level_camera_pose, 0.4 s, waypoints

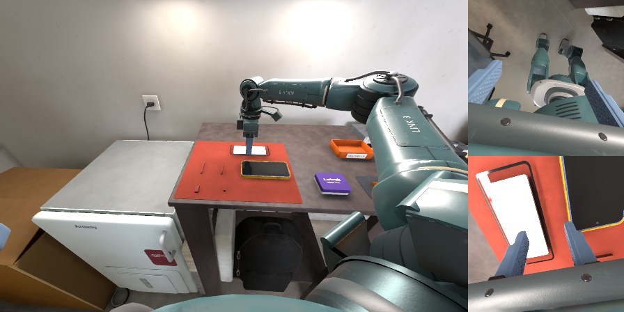R 55 351 513, -1 100 -1, -5 -1 -100, 48. L -236 122 31, 0 100 0, 86 0 51, 110. Base. Head -30 38. Camera 400, 0 61 79, 100 0 0
R514588378499600499495499400048 L441530258500600500586500551110 B500500500 E500500

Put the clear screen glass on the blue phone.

R507587388499600500495500400048 L441531258 E501500
